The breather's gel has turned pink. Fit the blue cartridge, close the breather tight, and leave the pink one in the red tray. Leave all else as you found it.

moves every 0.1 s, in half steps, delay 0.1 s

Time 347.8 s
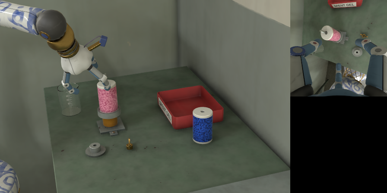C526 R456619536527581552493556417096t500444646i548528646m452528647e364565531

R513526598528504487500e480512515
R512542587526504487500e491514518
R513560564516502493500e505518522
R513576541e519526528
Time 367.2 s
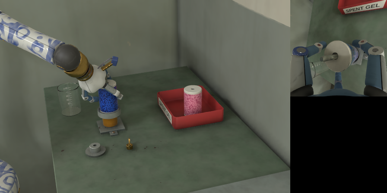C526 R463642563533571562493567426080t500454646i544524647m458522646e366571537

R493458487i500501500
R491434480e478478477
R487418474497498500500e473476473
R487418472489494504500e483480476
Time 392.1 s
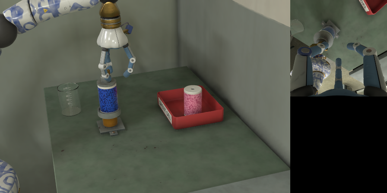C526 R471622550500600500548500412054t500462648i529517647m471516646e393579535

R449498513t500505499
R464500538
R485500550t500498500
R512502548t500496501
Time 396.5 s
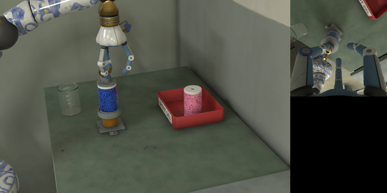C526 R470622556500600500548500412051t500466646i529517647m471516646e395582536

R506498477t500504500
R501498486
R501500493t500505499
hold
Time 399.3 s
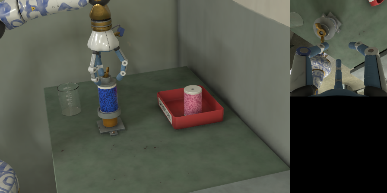C526 R465621543500600500548500412064t500459646i534520647m465520647e386576536

R501454508509500489500t500479499
R498456506516500480500t500486499
R489460494520500475500t500512501
R483466486523500472500t500518501e419450473
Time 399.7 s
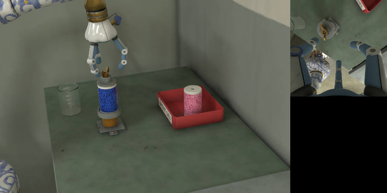C526 R466613544509599507549502413082t500438646i537521647m463521647e383572533

R477470481523500472500t500516501
R469470478523500472500t500508500
R468472476521500471500
R469476478521500471500
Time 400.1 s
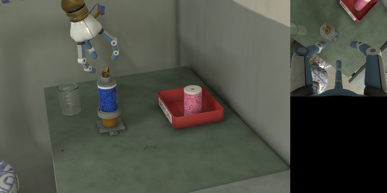C526 R461606541529593523550506413070t500456647i537521647m463521647e365562527

R474478479520500475500
R477482481516502480500
R486490489510502488500
hold
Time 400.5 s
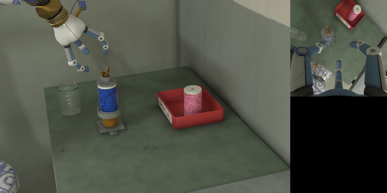C526 R456601536545582535550509414069t500457647i537521647m463521647e349558520

hold
hold
hold
hold
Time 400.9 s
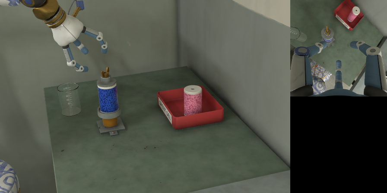C526 R456601536545582536550510414069t500457647i537521647m463521647e347558520

hold
hold
hold
hold
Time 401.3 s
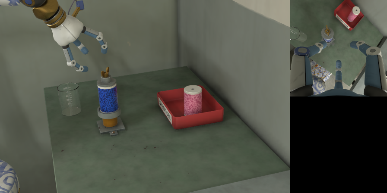C526 R456601536545582535550509414069t500457647i537521647m463521647e347558520

hold
hold
hold
hold
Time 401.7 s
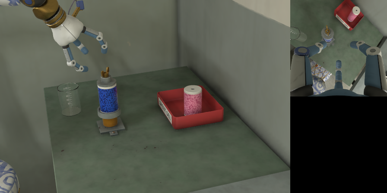C526 R456601536545582535550509414069t500457647i537521647m463521647e347558520

done
